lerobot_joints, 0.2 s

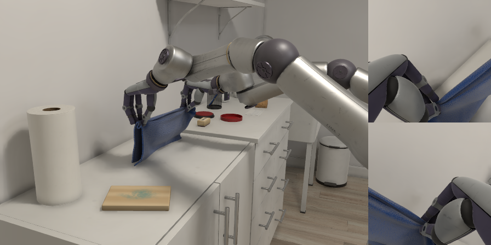R joints -23 67 55 -112 23 101, 815 82 143, 53 8 -84, 83 11 54, 2, tips 16 38 137, 23 56 138, 5 57 140, -12 52 134. L joints -1 46 61 -46 29 33, 767 323 144, 20 2 -98, -97 -15 -20, 1, tips 18 -33 136, 22 -52 137, 6 -50 137, -12 -52 134. Camera -118 957 422, 71 -66 -26, -68 -73 0
{"right_j1.pos": -23.4, "right_j2.pos": 67.1, "right_j3.pos": 55.5, "right_j4.pos": -111.8, "right_j5.pos": 23.2, "right_j6.pos": 101.3, "right_grip.pos": 2, "right_thumb_x.pos": 16.3, "right_thumb_y.pos": 37.8, "right_thumb_z.pos": 136.9, "right_index_x.pos": 22.8, "right_index_y.pos": 56.3, "right_index_z.pos": 138.5, "right_middle_x.pos": 5.5, "right_middle_y.pos": 56.8, "right_middle_z.pos": 139.6, "right_ring_x.pos": -11.9, "right_ring_y.pos": 52.2, "right_ring_z.pos": 134.2, "left_j1.pos": -1.5, "left_j2.pos": 46.0, "left_j3.pos": 61.3, "left_j4.pos": -46.0, "left_j5.pos": 29.1, "left_j6.pos": 33.5, "left_grip.pos": 1, "left_thumb_x.pos": 17.9, "left_thumb_y.pos": -33.2, "left_thumb_z.pos": 136.0, "left_index_x.pos": 22.4, "left_index_y.pos": -51.9, "left_index_z.pos": 137.0, "left_middle_x.pos": 5.5, "left_middle_y.pos": -50.4, "left_middle_z.pos": 137.4, "left_ring_x.pos": -11.9, "left_ring_y.pos": -52.1, "left_ring_z.pos": 133.9}

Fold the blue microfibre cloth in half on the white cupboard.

{"right_j1.pos": -23.5, "right_j2.pos": 60.1, "right_j3.pos": 70.6, "right_j4.pos": -116.7, "right_j5.pos": 25.1, "right_j6.pos": 108.6, "right_grip.pos": 0, "right_thumb_x.pos": 21.4, "right_thumb_y.pos": 78.7, "right_thumb_z.pos": 117.1, "right_index_x.pos": 20.7, "right_index_y.pos": 29.5, "right_index_z.pos": 124.9, "right_middle_x.pos": 5.5, "right_middle_y.pos": 41.0, "right_middle_z.pos": 130.8, "right_ring_x.pos": -12.4, "right_ring_y.pos": 52.1, "right_ring_z.pos": 134.2, "left_j1.pos": -0.4, "left_j2.pos": 39.1, "left_j3.pos": 78.9, "left_j4.pos": -57.7, "left_j5.pos": 23.4, "left_j6.pos": 47.2, "left_grip.pos": 0, "left_thumb_x.pos": 21.7, "left_thumb_y.pos": -71.5, "left_thumb_z.pos": 119.1, "left_index_x.pos": 20.3, "left_index_y.pos": -29.9, "left_index_z.pos": 125.3, "left_middle_x.pos": 5.5, "left_middle_y.pos": -39.9, "left_middle_z.pos": 130.9, "left_ring_x.pos": -12.5, "left_ring_y.pos": -52.8, "left_ring_z.pos": 134.0}
